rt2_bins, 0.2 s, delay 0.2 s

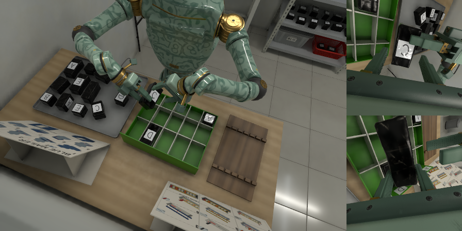R 545 14 199, 0 71 -70, 0 70 71, 46. L 518 78 237, 0 -70 -72, 0 -72 70, 68. Base. Camera 937 265 880, -47 -15 -87, -37 93 4

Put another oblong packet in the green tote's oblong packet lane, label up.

0 128 128 128 128 128 128 156 126 116 118 128 128 128 98 128 128 128
